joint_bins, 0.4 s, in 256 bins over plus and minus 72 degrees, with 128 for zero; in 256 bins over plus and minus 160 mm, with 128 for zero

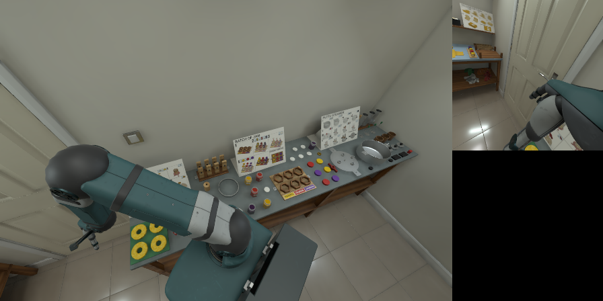R joints -28 46 114 -24 37, 551 297 364, 1 41 -91, 100 -1 0, 71, tips 16 -12 123, 15 106 124, 7 43 74. Torso joints 975. Base. Head -53 49. Camera -13 111 1125, 40 -53 -75, -80 -60 0

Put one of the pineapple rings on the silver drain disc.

130 158 119 107 127 189 128 128 128 128 128 128 128 128 128 128 128 128 128 128 128
